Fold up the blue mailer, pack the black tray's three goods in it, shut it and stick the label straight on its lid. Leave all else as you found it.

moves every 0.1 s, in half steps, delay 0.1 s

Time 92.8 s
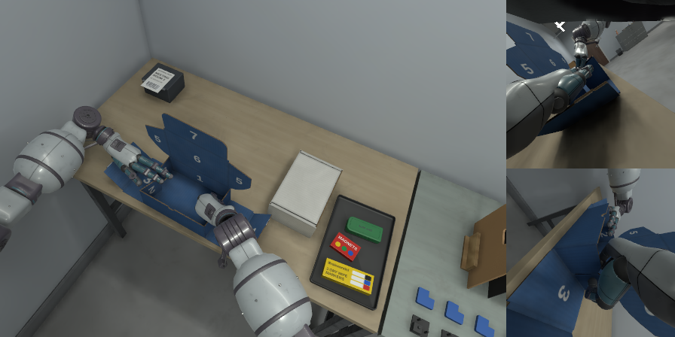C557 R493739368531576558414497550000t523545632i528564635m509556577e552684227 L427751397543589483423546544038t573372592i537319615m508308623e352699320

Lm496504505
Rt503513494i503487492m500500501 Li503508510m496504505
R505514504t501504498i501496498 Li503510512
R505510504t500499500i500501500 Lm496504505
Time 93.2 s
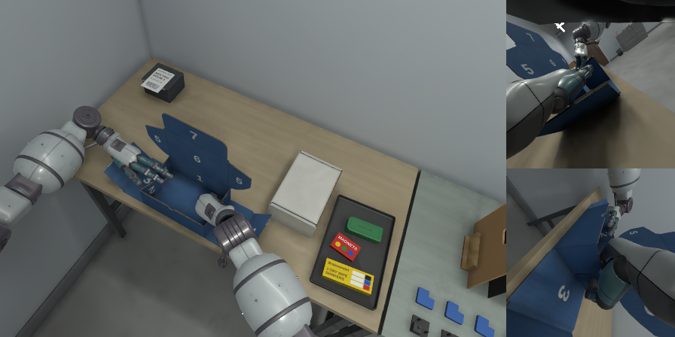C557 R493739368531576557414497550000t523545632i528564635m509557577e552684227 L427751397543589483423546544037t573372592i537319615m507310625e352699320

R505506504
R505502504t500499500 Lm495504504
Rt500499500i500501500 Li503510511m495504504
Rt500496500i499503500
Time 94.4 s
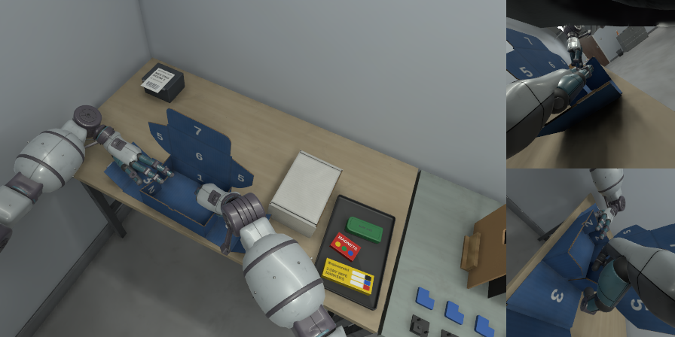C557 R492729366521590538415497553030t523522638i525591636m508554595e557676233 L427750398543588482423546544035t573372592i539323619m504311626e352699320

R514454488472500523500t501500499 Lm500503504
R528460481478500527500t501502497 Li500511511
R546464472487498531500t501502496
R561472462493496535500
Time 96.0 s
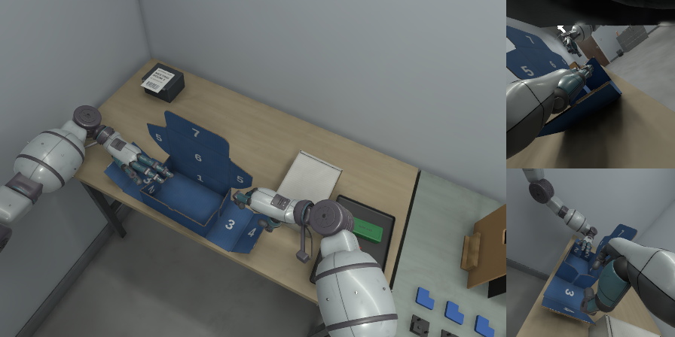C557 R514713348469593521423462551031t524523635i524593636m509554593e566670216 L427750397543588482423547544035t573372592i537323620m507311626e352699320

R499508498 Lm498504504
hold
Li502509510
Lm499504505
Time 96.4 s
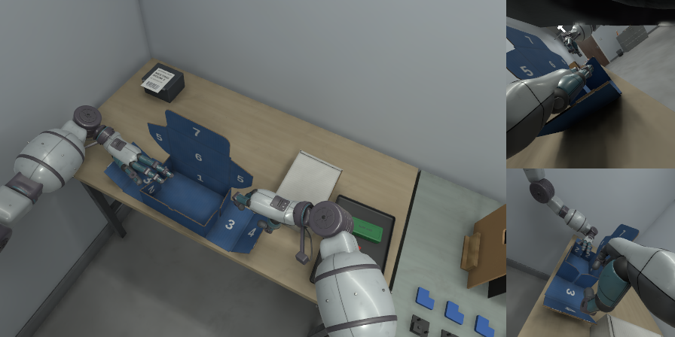C557 R514714348469593521423462551031t524523635i524593636m509554593e565671216 L427751397543588482423546544034t573372592i537323619m506312627e352699320

Lm499503503
Lm499504504
Rt500499502i499502503 Lm499503504
Rt501492510i498511512 Li501510511m499504505
Rt500479517i497525517 Lm499504505
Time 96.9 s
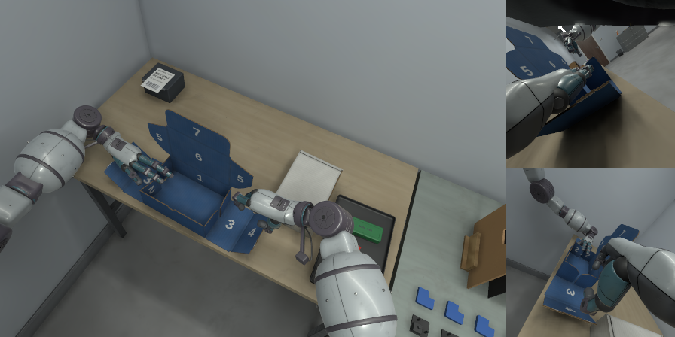C557 R514714348469593521423462551031t524523635i524594637m509554593e565671216 L427751398543588482423546544035t573372592i538322619m506312627e352699320

Rt500470515i498527513 Lm499503504
Rt501472507i500520505
Rt498484500 Li501509510
Ri500505499
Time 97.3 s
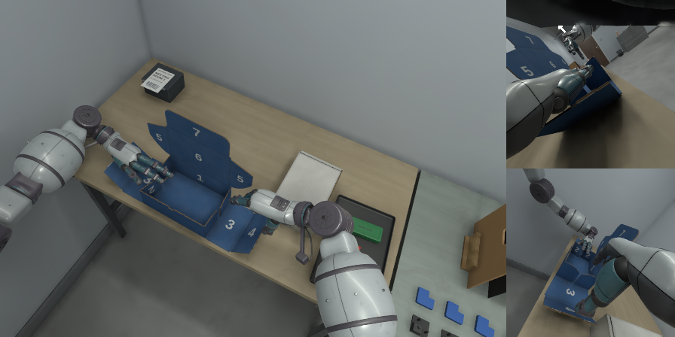C557 R514714348469593521423462551076t524493653i521624654m509554593e565671216 L427750398543588482423547544036t573372592i538322619m506310625e352699320

Rt497498499i500503499 Li501510511m498504504
Li501511511
Rm499493499 Lm498504504
Rm499499505
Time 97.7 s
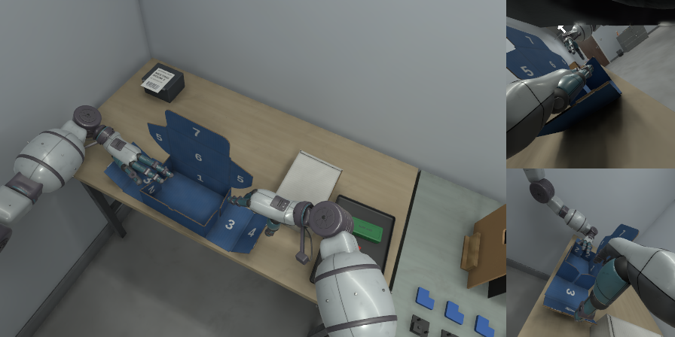C557 R514714348469593521423462551084t522487652i522628653m509554593e565671216 L427750398543588482423547544036t573372592i538322619m506311626e352699320

Rm499503510 Li501510510
Rm500504510 Lm499503504
Rm500504510
Rm500505510
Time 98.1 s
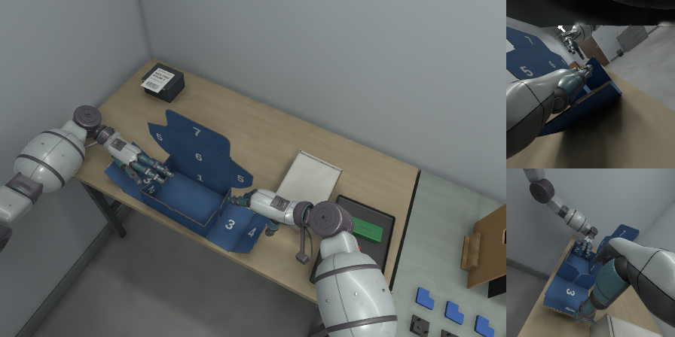C557 R514714348469593521423462551084t522487652i522628653m508554602e565671216 L428751397543588482423546544035t573372592i538323619m506311626e352699320

Rm499506510
Rm499507510 Lm499504505
Rm500508509
Rm500508509 Lm499505505
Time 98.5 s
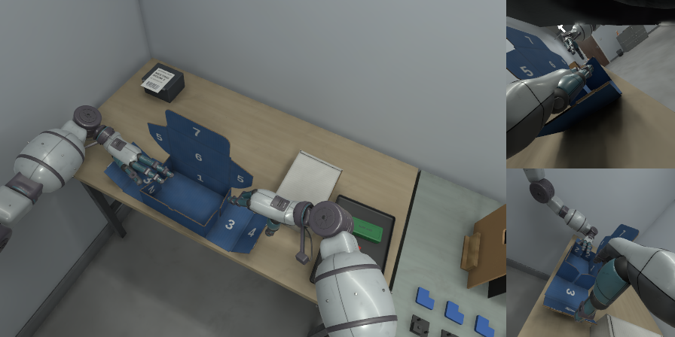C557 R514714348469593521423462551087t522487652i523628653m507560614e565671216 L428750397543588482423546544035t573372592i538323619m506310625e352699320

Rm501509509 Lm499504505
Rm500510509 Lm499505505
Rm500510508
Rm499511508
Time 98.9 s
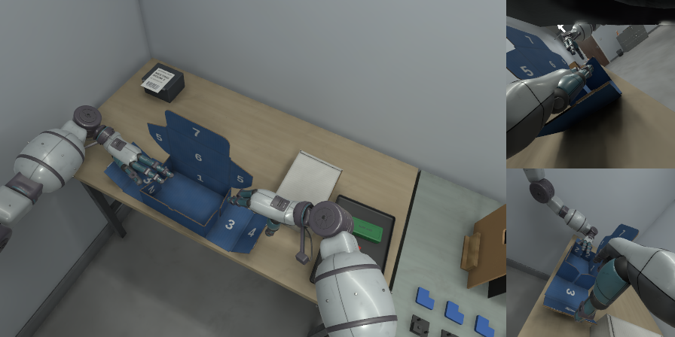C557 R514714348469593521423462551092t521487652i523628653m507570625e565671216 L428750397543588482423546544035t573372592i538323619m507310625e352699320

Rm499512507 Li501509510
Rm500512507
Rm500513506 Li501509510
R499502503m500513505
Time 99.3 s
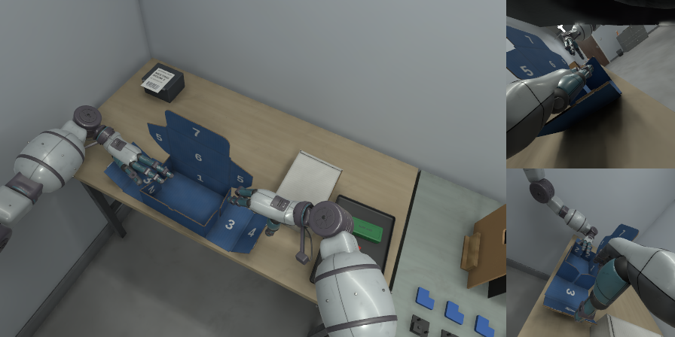C557 R514714348469593521423462551099t521487652i522628653m506585635e565671216 L427751397543588482423546544035t573372592i538322619m507311626e352699320

Rm500514505 Lm498503504
Rm500513504 Li501510511
Rm500510504 Li501511511m498503504
Rm500508503
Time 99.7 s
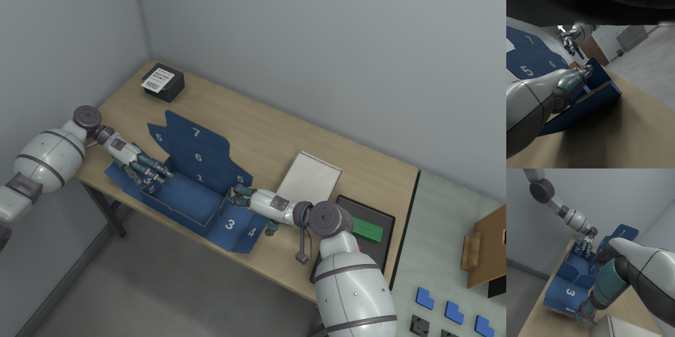C557 R514714348469593521423462551108t521486652i522628653m506601642e565671216 L427751398543588482423546544036t573372592i538322619m507310626e352699320

R502518504499500503500m500506503e498502501 L500520500503500510500
R505558502503498505500m500505503e487522497 L499520498501500511500
R501592506504498507500m500504503 L498518496498500514500
R479598515504500507500m500504503 L498518496497500515500
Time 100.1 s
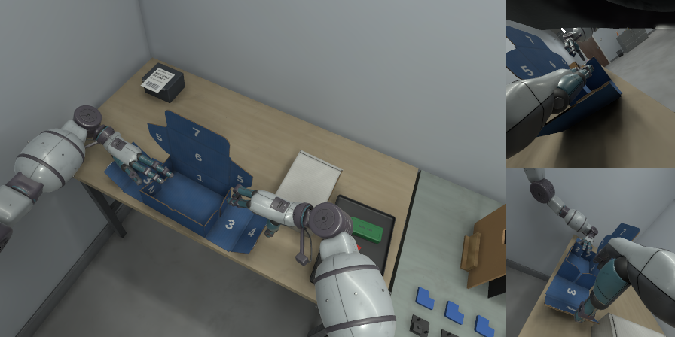C557 R514717348467592521423461550112t521486652i522628653m506610646e565672216 L427750397543588481423547543035t573372592i537324620m506310626e353698320

R458574528m500504503 L497518499497500515500
R442550536m500505503 L496518497497500513500
R442530536m500505502e478516536 L496518497497500513500
R448508531m500505502 Li501508508m497505505
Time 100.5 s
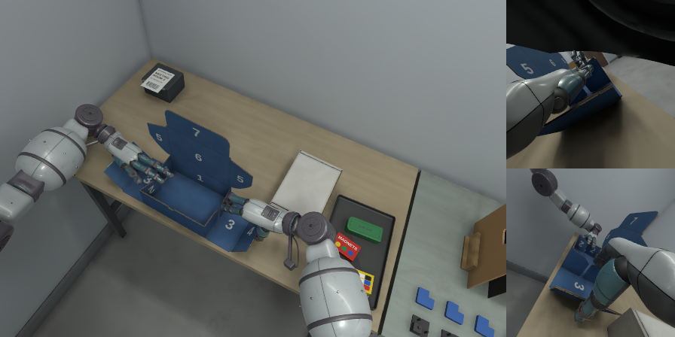C557 R507733352464590523424457549115t521486651i522628653m506615649e557681220 L427750397540589478422546542035t573372592i538324621m507310625e353698321

R464488523m501505502 Li501507508
R472472516m501505502 Lm496505506
R476456514501500502500m500505502 Li501506507
R471444517503500505500m500505502
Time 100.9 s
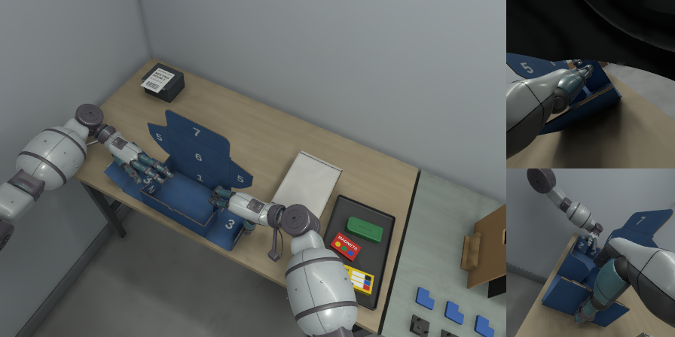C557 R499732356464591523424458550119t521484651i522628653m506621652e556682224 L427750396539589476422546541035t573372592i538323620m507310625e353697322

R462440522505500511500m500506501
R452440529510500515500m500506501e489504517 Li501506506
R447446532511500517500 Lm496506506
R445456533512500519500
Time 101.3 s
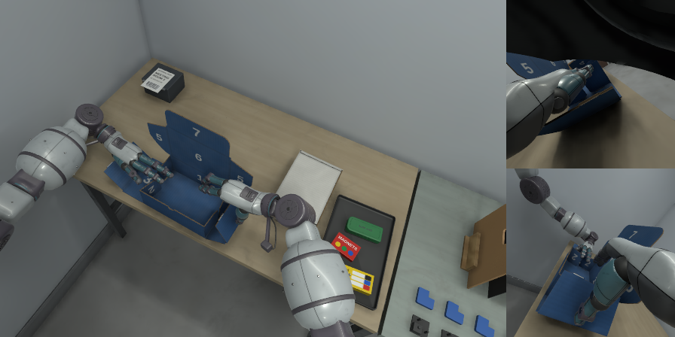C557 R491719360459588526427452548119t521483650i522628653m505628654e555681227 L427750396540589476422546542035t573372592i538323621m507309625e354697322

R451474527509500518500 L499520498501498511500m496506506
R473490518505500511500 Li501505506
Rt501502501
R502504504 Li501506506m497506506
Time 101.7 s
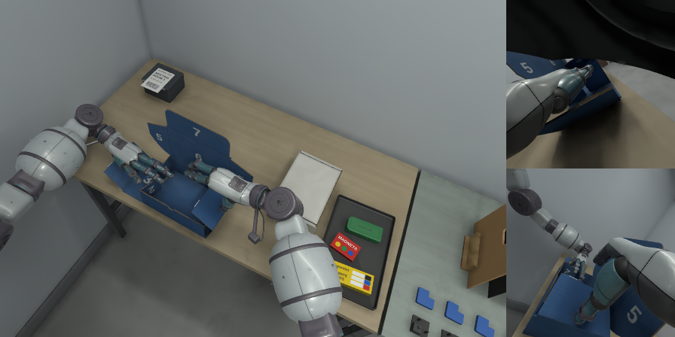C557 R482712365451581531432442544119t520485651i522628653m505630654e551684231 L427750396539589476421546541035t573372592i538323620m506311625e353697322

R501506502501500502500 Li501505505m497506507
Lm497506507
Li501505505m497504506
hold
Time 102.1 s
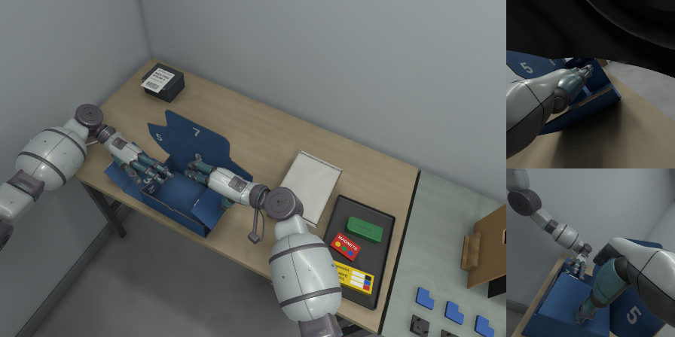C557 R482712365451581532432442544119t521486652i522628653m505630654e551684231 L427750396539589476421546541035t573372592i538323620m506310625e353697322

R505504502t500507502i499499501m501474498
R533506485502500504500t500511502i499495501m502430464 Li501505505m495506506
R568508466504500507500t500513501i499492501m503429438 Lm495506507
R591510449505500509500t500513501i499491501e520506434 Li501505506m494506506
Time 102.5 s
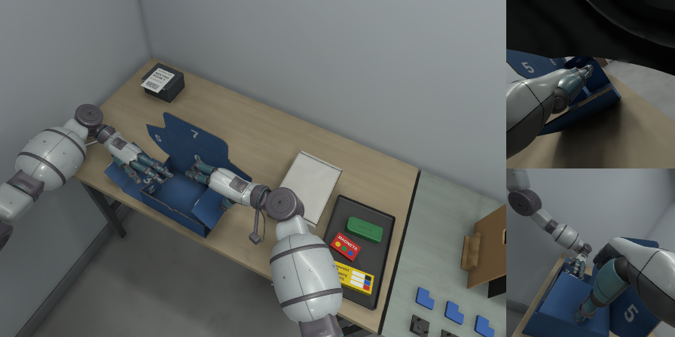C557 R484711364451581532432441544101t521490653i522625654m506598650e551685229 L427750396540589477421546542036t573372592i537324620m508308624e353697321

R596508447505500511500t500511500i499490500e520502434 Lm495508508
R594508447506500512500t500511500i500490500e516504438 Lm495508509
R594508450508500512500t500511500i500489500e508506444 Li502505506m495508508
R596510451508500512500t500511500i500489500e506506450 Lm496507507
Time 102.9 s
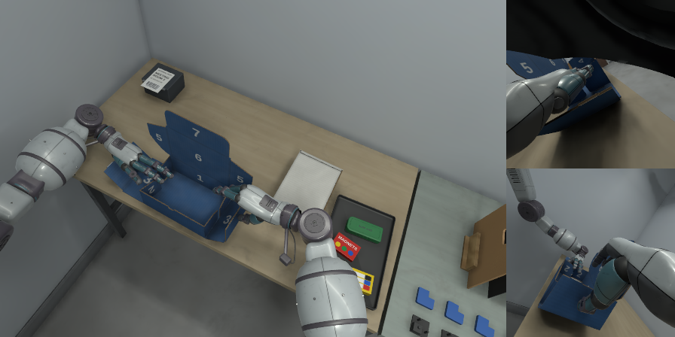C557 R502713353445576535436435542058t521505653i521613655m508554593e555686216 L427750396539589477421546541035t573372592i537323620m506311626e353698322

R593508453507498514500t500510500i500489500e503504458
R562510468t500509500i500489500 Li502505505m496507507
R526506489502500504500t500501500i500497500 Li502504505
R502502504500500500500t501511499i502488499m500500498 Li501505505m496507507
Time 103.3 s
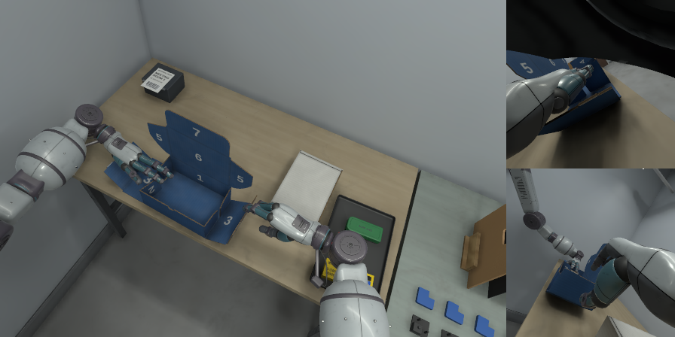C557 R519714344440569539442428538039t521517653i521599655m508554593e556686207 L427750396539589477421546541034t573372592i538323620m506312627e353698322

Rt500499500i500498500m500500501 Li501505505
Rt500502500i500498500m500500501 Li501504504
Rt500499500 Li501505505m497506507
hold
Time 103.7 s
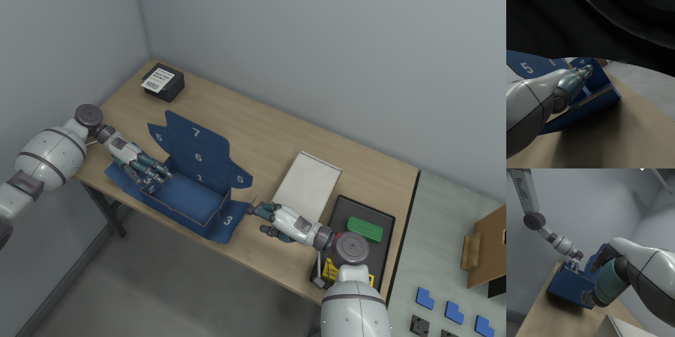C557 R519714344440569539442428538033t521521653i522594655m508554593e556687207 L427750396539589477421546541034t573372592i537323620m506313628e353698322

Rt500501500 Lm497506507
Li502504505m496505506
R507514501 Lm496504505
R520538494 L499518498497498511500m496504505
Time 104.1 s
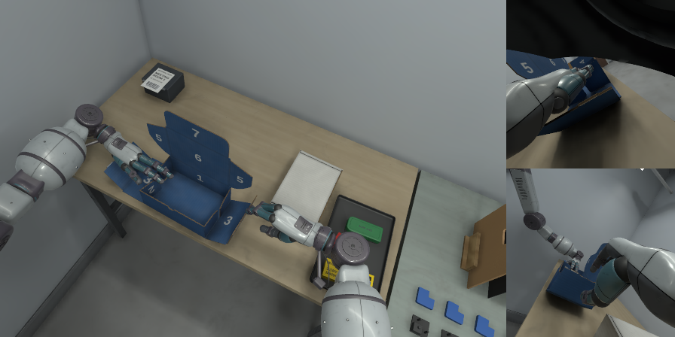C557 R519714344440569539442428538032t521522653i522594655m508554593e556687207 L427750396539589477421546542034t573372592i537323620m507311626e353698321

R514560497 L499518498496498513500i502504505
R486566512 L501516497494500514500
R454554528e474524524 L499516498494500514500
R431532540e477518530 L497516499493498513500i502503504m495507508
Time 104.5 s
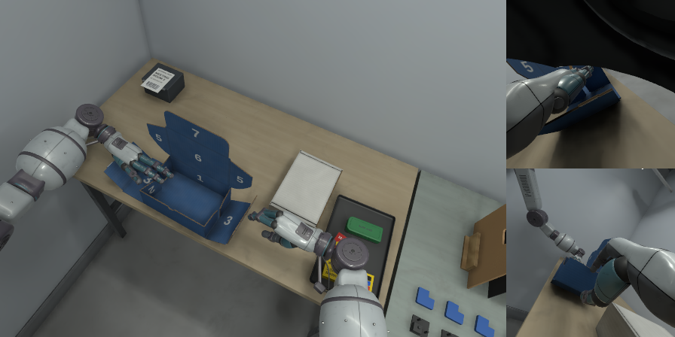C557 R521723343439569539442428538032t521522653i522594655m508554593e553690208 L427750396538589474421545541036t573372592i538322619m507309624e354697322

R424510545e480514531 L497516499495498512500i501503503
R423498546e479514533
R430496543e480512531 Li501505505
R431494540e481510530 Li501505505m494507508
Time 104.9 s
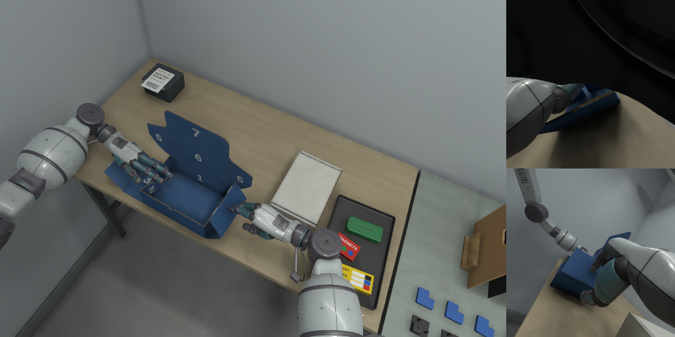C557 R506726351439569539442428538032t521522653i522594655m508554593e548693215 L426750395537588471420546539036t573372592i538322620m507309624e354696323

R436494537 Li501504503m494507508
R439500535i499500500 Li501503502
R453506531497500495500 Li501503501m494506507
R465508524491500487500
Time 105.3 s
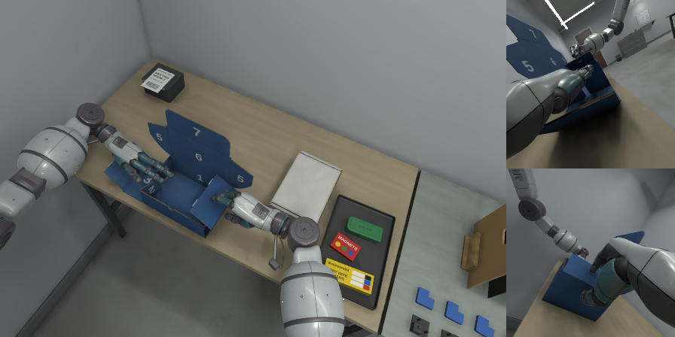C557 R493725358439569539442428538032t521522653i522594655m508554593e544695221 L426750395537588471420546539035t573372592i538324621m506309625e355696323

R478508518486500478500i500499500 Li501502500m494506507
R484510513482500473500e538452526 Li502502500
R488514511480500470500 Li502500499m494508509
R488514511479500468500 Li502499498m494509509
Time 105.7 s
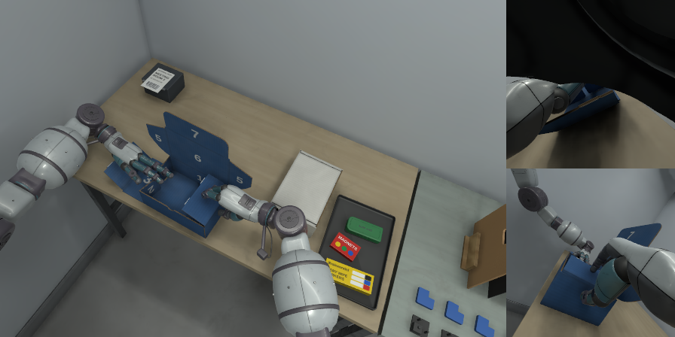C557 R488726362449580533433440543033t521521653i521594655m508554593e547690226 L426750395537589472420546540036t573372592i537325620m507307622e354697323

R489514510479502468500t500501500 Li501498497m494509509
R491512509479500468500 Li501497497m494510510
R491512509479500468500 Li500502504m495510510
R491512509479500468500e514448554 Lm495511511
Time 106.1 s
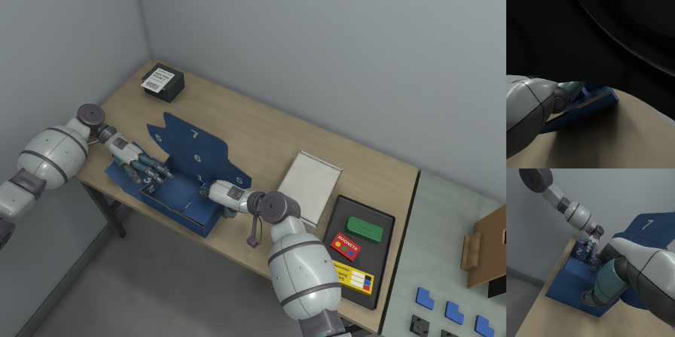C557 R486729363468593520422462550032t521521653i521594655m508554593e554680233 L426751395536589472420545540036t573372592i539322616m506310625e354697323

R493512508479500468500e509450554 Lm495511511
R493514508477500469500e502454557 Li500502502m495511510
R493512508483500475500 Li500502503
R496508506490500485500 Lm495508509
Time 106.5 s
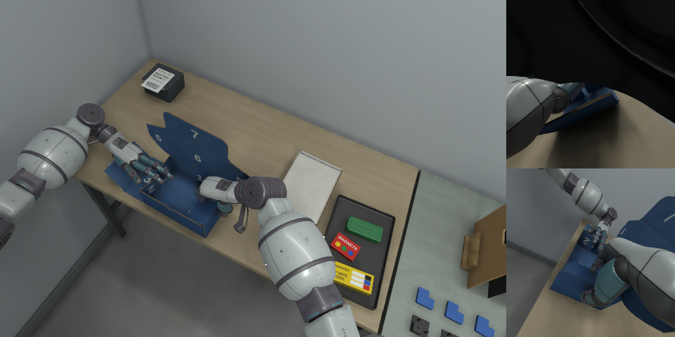C557 R485731363489599507417487554032t521522653i521594655m508554593e555670244 L426750395536589472420545540033t573372592i538323618m506314628e354697323

hold
Li500504505m496507507
Lm496507507
Rt500501500 Lm496506506
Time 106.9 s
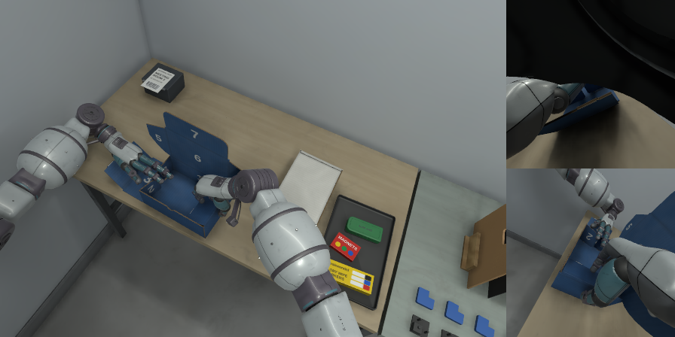C557 R485731363496600503416495554032t521522653i521594655m508554593e555668248 L426750395537589472420546540034t573372592i537323619m506313628e354697323

R504504503t500505500 L500516500497498513500m495503504
L500516500496498513500
R505502502500502500500t501506499i501493499m500500499 L500514500493498513500i502502503m495504505
R507502501t500504499m500500497 L500514500493498513500
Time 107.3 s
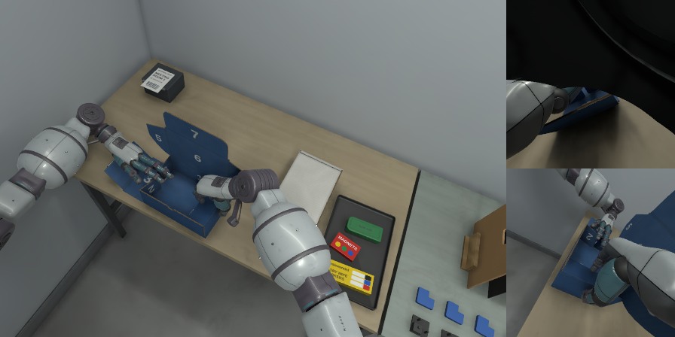C557 R485731363496600503416495554030t521524653i521595655m508554593e555668248 L426750395536589471420545539035t573372592i537323620m507311626e354697323

R507504501t500504499i501492499 L500514500493498513500
R504502500t500505500m500500497 L499514498493498513500
R504502500t500506499i501494499 Li501503503
R506502499t500507499i501494499m500500498 Lm494508509
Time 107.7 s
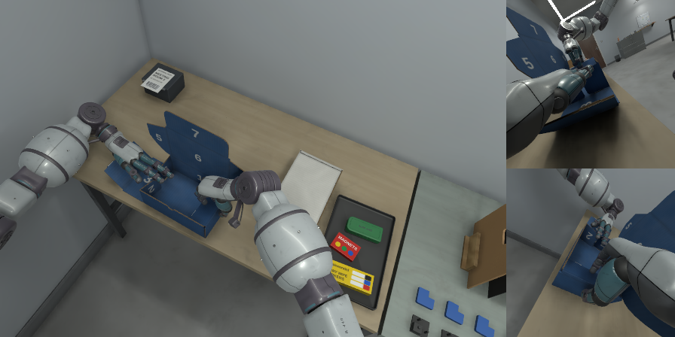C557 R486732363496600503417495555026t522525653i522590654m508554590e556668247 L426750395534588468419545538036t573372592i538323620m507309624e355696324

R506504499t500508499i501493500
R506502499t500508499i500493500m500500498 Li501501500
R506502499t500508499i500492499 Lm493508509
R506502499t500508499i501490498 Li502500500
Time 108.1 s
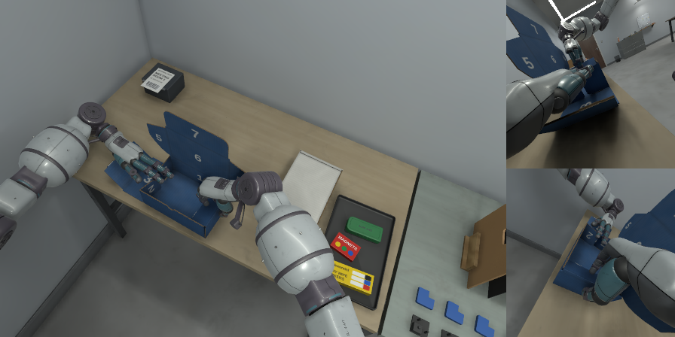C557 R487732362495600503416495555021t522530653i522588655m508554588e556668246 L426750395534588467419545538035t573372592i537324621m507309625e355696324

R508504498i501490498 Li502499500
R508504498t501503500i501493499 Li501499500
R510504497t501501500i501494499 Li501500500
R507504496m500500501 Li501500499
